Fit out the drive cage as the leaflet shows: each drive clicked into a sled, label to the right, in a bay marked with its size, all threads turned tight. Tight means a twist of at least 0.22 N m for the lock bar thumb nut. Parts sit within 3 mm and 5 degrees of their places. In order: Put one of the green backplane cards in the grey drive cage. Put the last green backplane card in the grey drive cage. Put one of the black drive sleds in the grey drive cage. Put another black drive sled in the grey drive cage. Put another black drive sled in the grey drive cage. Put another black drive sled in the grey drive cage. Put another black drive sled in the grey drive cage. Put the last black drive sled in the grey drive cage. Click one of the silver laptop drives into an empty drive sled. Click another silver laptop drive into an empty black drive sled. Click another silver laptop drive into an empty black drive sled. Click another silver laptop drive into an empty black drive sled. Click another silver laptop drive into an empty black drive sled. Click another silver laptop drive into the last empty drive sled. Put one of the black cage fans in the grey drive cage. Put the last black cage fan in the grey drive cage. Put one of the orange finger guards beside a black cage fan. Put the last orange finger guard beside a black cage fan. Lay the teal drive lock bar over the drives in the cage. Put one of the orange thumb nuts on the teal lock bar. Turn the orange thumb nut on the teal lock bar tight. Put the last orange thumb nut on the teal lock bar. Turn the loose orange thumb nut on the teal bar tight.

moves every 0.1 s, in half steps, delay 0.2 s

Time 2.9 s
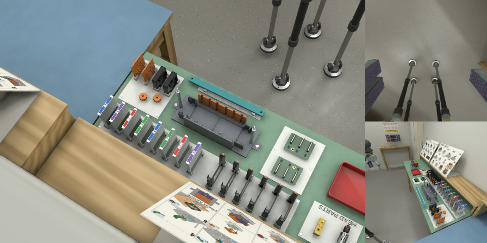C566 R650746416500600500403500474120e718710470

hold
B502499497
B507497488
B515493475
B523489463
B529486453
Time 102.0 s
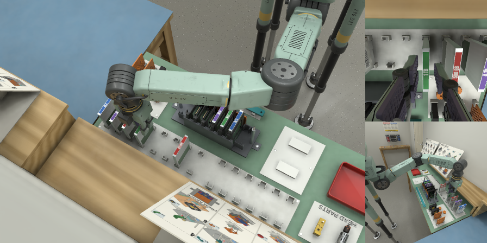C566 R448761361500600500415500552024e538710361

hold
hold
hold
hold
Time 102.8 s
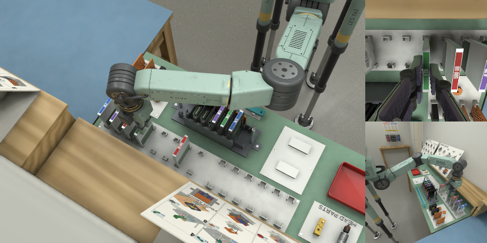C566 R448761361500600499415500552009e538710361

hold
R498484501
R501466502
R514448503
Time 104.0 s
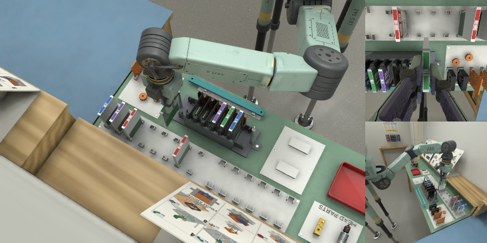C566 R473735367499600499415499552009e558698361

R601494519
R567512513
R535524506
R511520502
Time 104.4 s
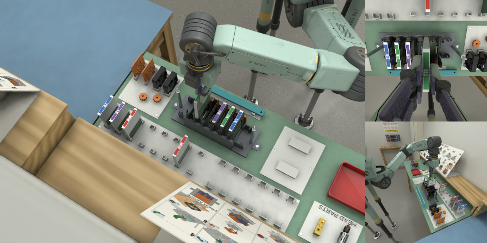C566 R495732371499600499415499552009e578699360

hold
hold
hold
R503506501
R503514501
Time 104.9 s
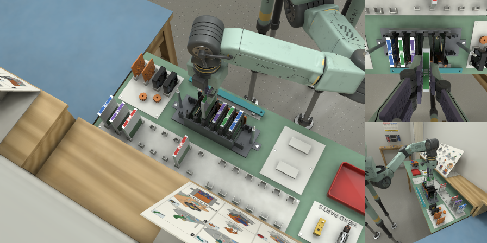C566 R497735371500600500415500552009e583701359

R502524499
R500530500
R500540500
R501550502
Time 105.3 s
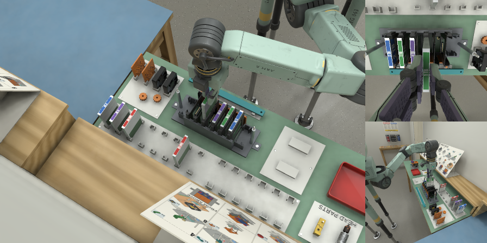C566 R497738371500600500415500552009e583703359

R500556500
R500554500
R500546500
R500538500e503510498
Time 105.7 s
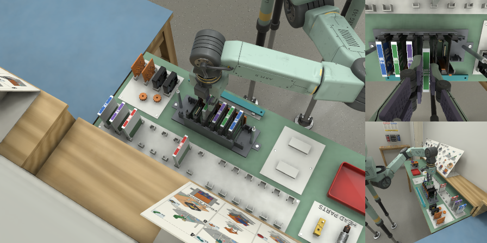C566 R497749371500600500415500552009e585708357

R501530502
R500522500
R500520500
R500524500
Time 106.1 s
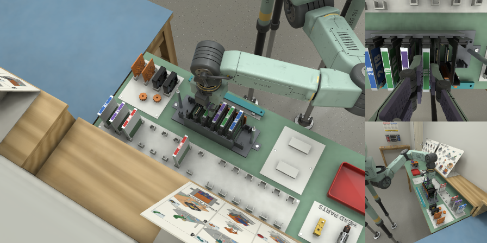C566 R497758371500600500415500552009e585711356

R500526500
R502524499
R502514499
R500502500
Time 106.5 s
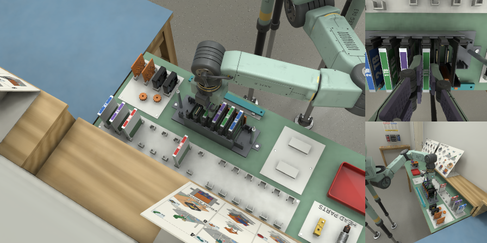C566 R497758371499600499415500552009e585711356

R500490500
R500482500
R501484502
R501492502
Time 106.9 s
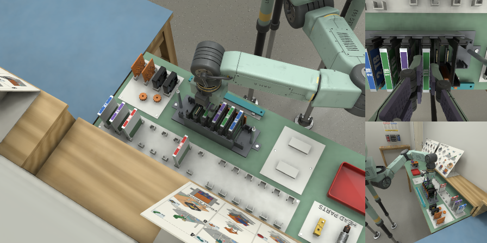C566 R497757371500600500415500552009e585711356

hold
hold
R500504500
R500510500
R500512500
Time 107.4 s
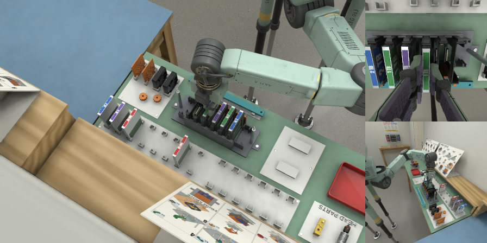C566 R497756371499600499415500552009e585710356

R501512502499498498510
R501506502499498498505
hold
hold
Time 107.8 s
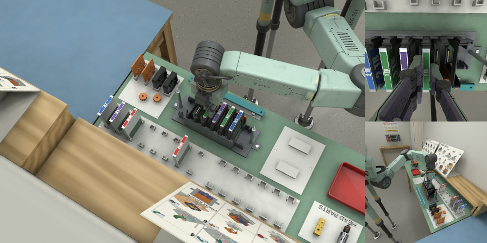C566 R497758371500600499414500552009e585711356

hold
hold
hold
hold
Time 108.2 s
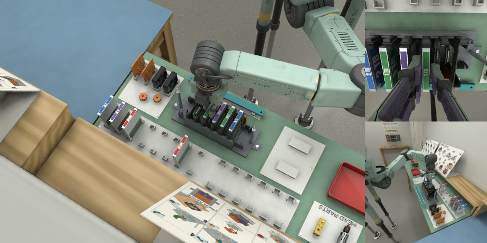C566 R497758371500600499414500552014e585711356

R500484500
R497468499
R478464500
R452468500500500500510
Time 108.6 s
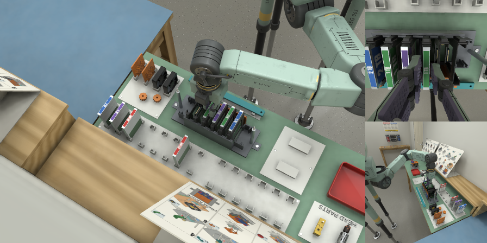C566 R497756371500600499414501552014e585710356

R422482502
R398494503
R390502504
R387502503501502502500
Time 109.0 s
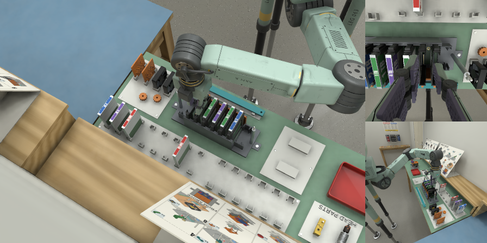C566 R485751372501600499414501552024e574707356

R387502503
R388502505
R388502505
R387502503
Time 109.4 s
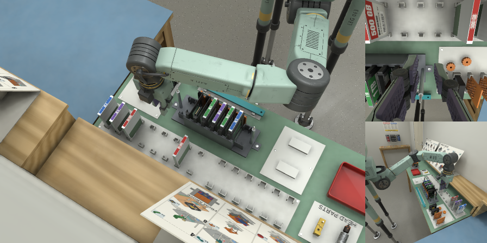C566 R460751372501600501415501552024e550707358

R391504503
R405506501
R436518502
R467526501
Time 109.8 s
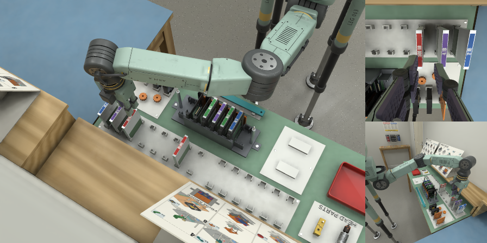C566 R437751373501600501415501552024e527709367

R489520498
hold
hold
hold
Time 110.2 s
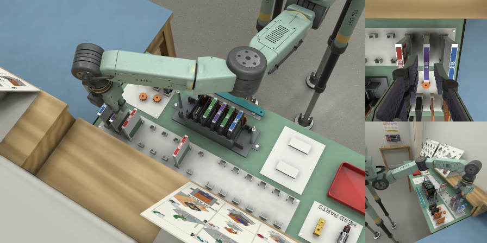C566 R430755373500600500415500552024e518712372

R500512500
R500524500
R499530498
R499526498
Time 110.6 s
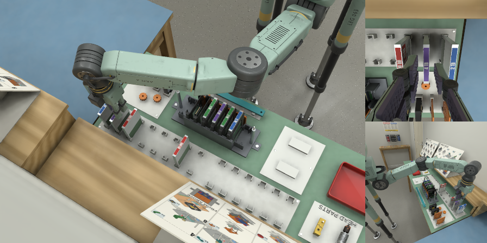C566 R430757373500600500415500552024e519712371

R500516500
hold
hold
R500500500500500500476
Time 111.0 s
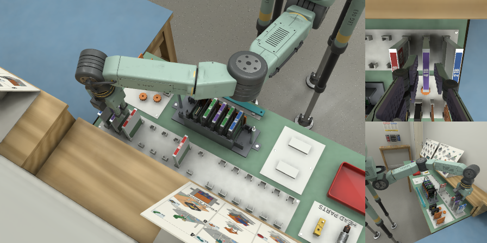C566 R430761373500600500415500552024e519714370

hold
hold
hold
hold
hold
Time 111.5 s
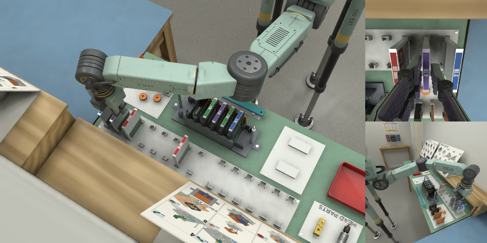C566 R430761373500600500415500552010e519714370

hold
hold
hold
hold
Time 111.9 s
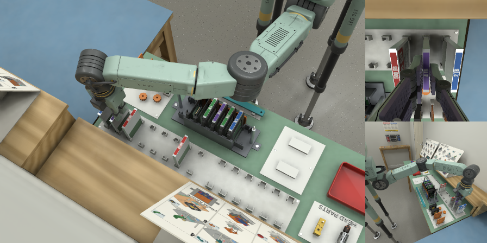C566 R430761373500600500415500552009e519714370

R500484500
R500466500
R503444501
R508426502
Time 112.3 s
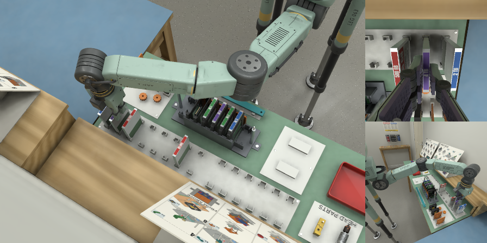C566 R430759373500600500415500552009e519714370

R520410501
R533400499
R552406502
R572420500
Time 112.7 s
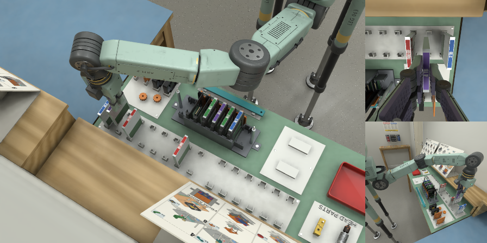C566 R433742373500600500415500552009e519707373

R590450502
R605472502e603472463
R614484501
R615490503
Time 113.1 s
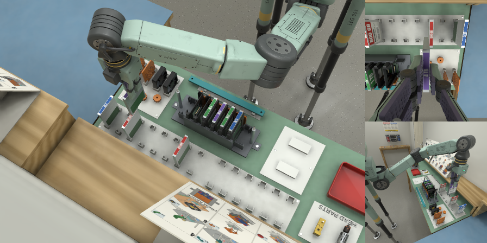C566 R450727373499600499415500552009e532698370

R612502502
R612516502
R605528502
R593534503
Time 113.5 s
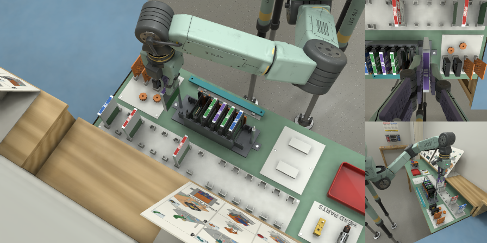C566 R474726374499600499415500552009e556695363

R563538501
R532536501
R509522499
hold
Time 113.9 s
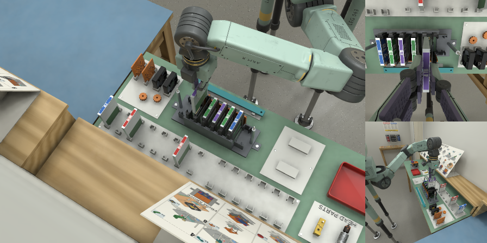C566 R491733375500600500415500552009e575699359

hold
hold
R499508503
R501516502
R500524500
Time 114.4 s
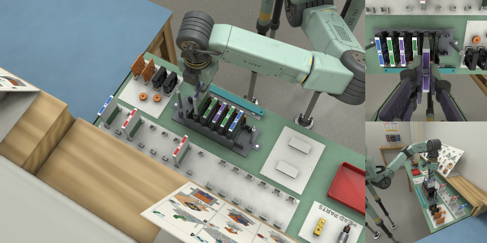C566 R492735375500600500415500552009e577701359

R500530500
R500540500
R500550500
R500556500e512520492
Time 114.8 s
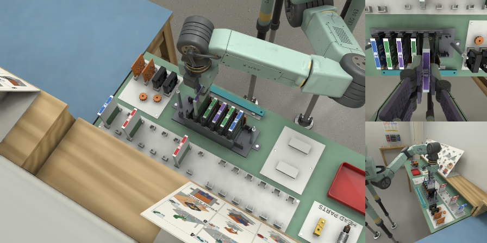C566 R492740375500600500415500552009e577703358

R500554500
R501546502
R500538500
R500530500
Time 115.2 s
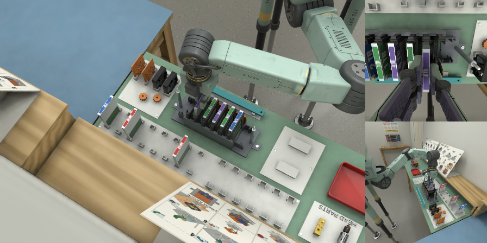C566 R492752375500600500415500552009e578708356

R500524500
R500520500
R500526500
hold
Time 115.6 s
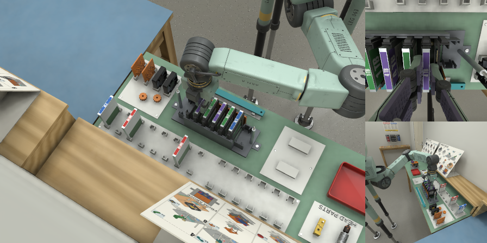C566 R492758375500600500415500552009e579711355

hold
R500514500
R500502500
R500490500
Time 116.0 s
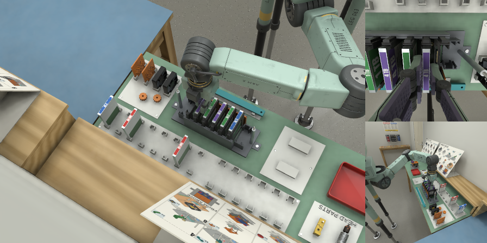C566 R492759375499600499415500552009e579711355

R501482502
R501482502
hold
hold
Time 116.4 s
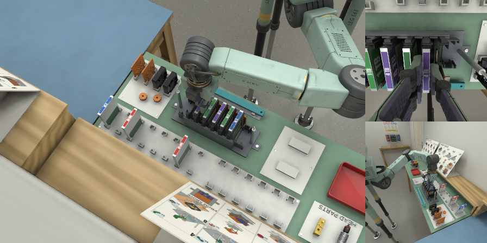C566 R492757375500600500415500552009e579710355

hold
R500504500
R500510500
R500514500
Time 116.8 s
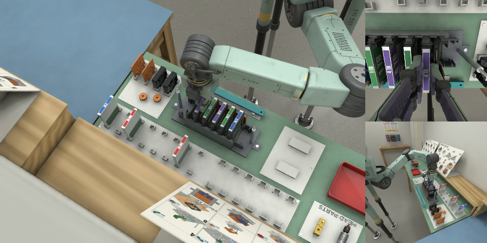C566 R492756375500600500415500552009e579710355

R501512502500500500510
R501506502500498500505
hold
hold
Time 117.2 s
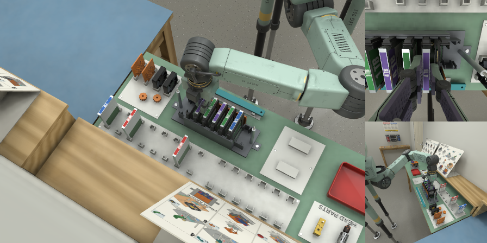C566 R492759375500600499415500552010e579711355

hold
hold
R500482500
R494464499
R472452502
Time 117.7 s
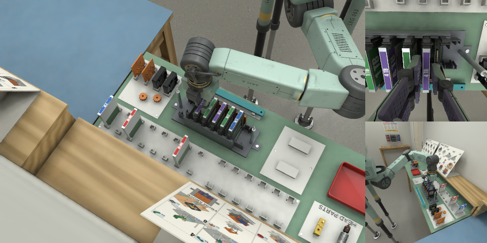C566 R492759375500600500414500552014e579711355

R443450504500500500510
R412462505
R393482506
R385498507
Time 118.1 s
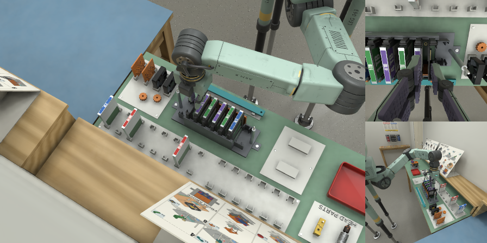C566 R486749375500600500414500552015e572706356

R386508506
R385510507
R386512506
R386512506
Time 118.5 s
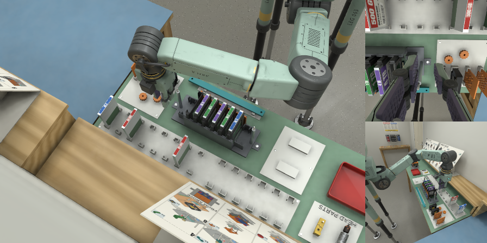C566 R461747376501600500414500552024e548705360

R384514505
R389514507
R401516506
R435524503
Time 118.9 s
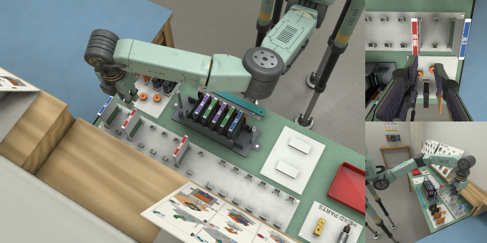C566 R436750378501600501414501552024e524708369

R465530502
R488520496
R496508498
hold
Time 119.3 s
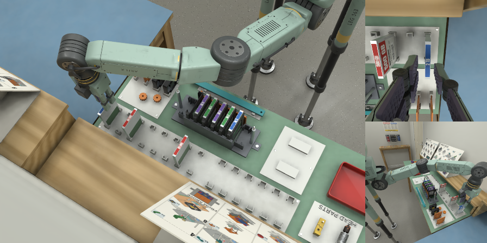C566 R421754379501600500414501552024e509712379

hold
R500512500500502500500
R500524500
R500530500
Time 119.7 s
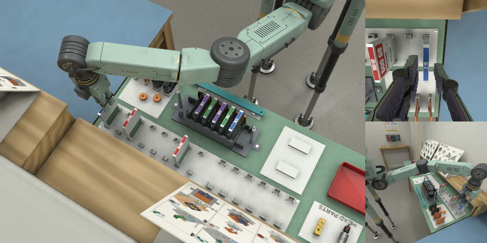C566 R421755378500600500414500552024e509713379

R500526500
R500516500
hold
hold
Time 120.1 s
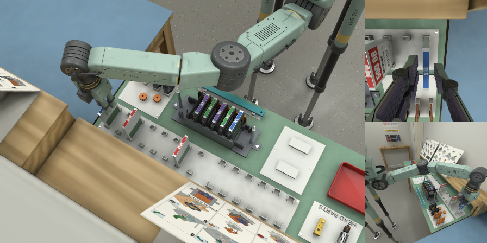C566 R421761378500600500415500552024e510715378

R500500500500500500476
hold
hold
hold
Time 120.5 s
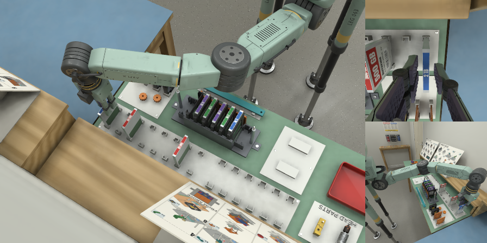C566 R421761378500600500415500552023e510715377

hold
hold
hold
hold
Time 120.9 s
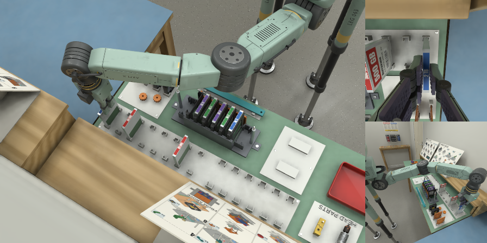C566 R421761378500600500415500552009e510715377

hold
hold
R500484500
R502468499
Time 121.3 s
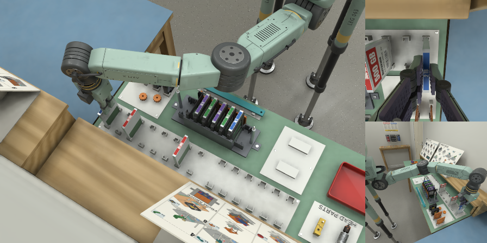C566 R421761378500600500415500552009e510715377

R510448501
R522434500
R545424499
R567422499
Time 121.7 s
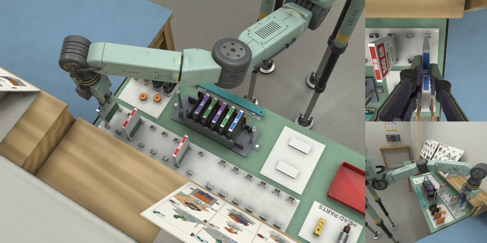C566 R422753378500600500415500552009e510712378

R581422499
R585426498
R593440498e581460470
R598454500e590466469
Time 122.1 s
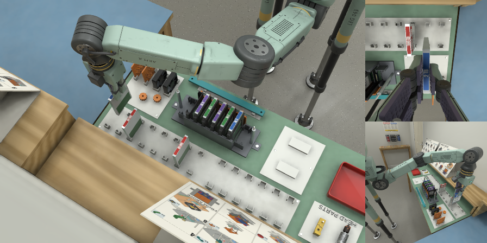C566 R437736378499600499415500552009e521703373

R607462498e595474470
R607470498e595482473
R607486498
R607502498
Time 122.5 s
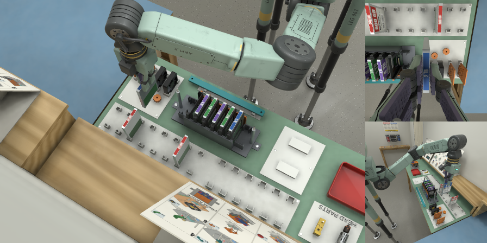C566 R459727378499600499415500553009e541696367

R599526497
R585542498
R557544498
R524536501
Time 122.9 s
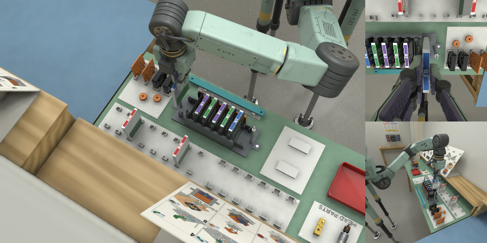C566 R481729378499600499415500553009e563696361

R507522500
hold
hold
hold
